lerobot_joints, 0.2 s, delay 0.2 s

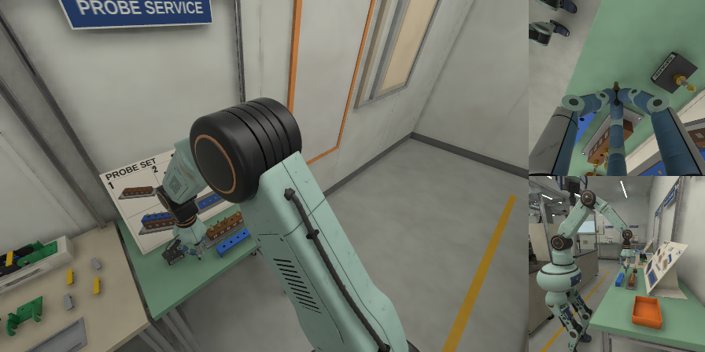R joints -9 28 103 -1 42 9, 478 75 940, 0 0 -100, 100 1 0, 4, tips 0 -10 146, 9 5 146, -9 5 146. Torso joints 289. Base. Camera 39 155 1553, 61 -50 -62, -63 -77 0
{"j1.pos": -8.7, "j2.pos": 28.0, "j3.pos": 102.9, "j4.pos": -1.5, "j5.pos": 42.3, "j6.pos": 9.4, "grip.pos": 3, "thumb_x.pos": 0.0, "thumb_y.pos": -10.3, "thumb_z.pos": 146.4, "index_x.pos": 8.7, "index_y.pos": 4.6, "index_z.pos": 146.5, "middle_x.pos": -8.9, "middle_y.pos": 4.8, "middle_z.pos": 146.2, "t1.pos": 289.4, "forward.pos": 0.0, "left.pos": 0.0, "turn_left.pos": 0.0}

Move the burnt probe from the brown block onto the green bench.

{"j1.pos": -8.8, "j2.pos": 28.3, "j3.pos": 102.9, "j4.pos": -1.6, "j5.pos": 42.1, "j6.pos": 9.5, "grip.pos": 0, "thumb_x.pos": 0.0, "thumb_y.pos": -7.6, "thumb_z.pos": 144.2, "index_x.pos": 5.9, "index_y.pos": 2.7, "index_z.pos": 144.3, "middle_x.pos": -6.1, "middle_y.pos": 3.2, "middle_z.pos": 144.0, "t1.pos": 289.5, "forward.pos": -0.1, "left.pos": 0.1, "turn_left.pos": 0.0}
